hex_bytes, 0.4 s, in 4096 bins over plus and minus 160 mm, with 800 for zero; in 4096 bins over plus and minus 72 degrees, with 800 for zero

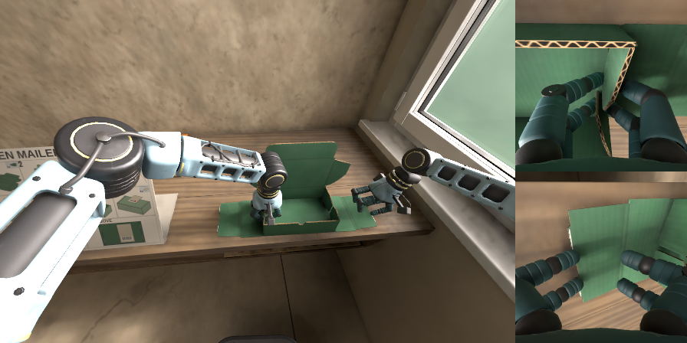R 342 535 361, -38 92 -2, -92 -38 -5, 39, tips 19 -29 113, 19 27 111, -19 26 111, -19 -29 113. L 24 534 343, -2 99 10, -100 -2 -7, 0, tips 18 11 129, 19 -3 128, -19 -7 129, -19 7 129. Base. Head -1 45. Camera 551, 0 70 71, 100 0 0

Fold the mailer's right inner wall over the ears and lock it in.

8058E675B8FB8017FFD6C7FF86E7D080076A7B38007697B58008A87B08018087FE800800800FFF800800800800800800800800800800800800800800800800800
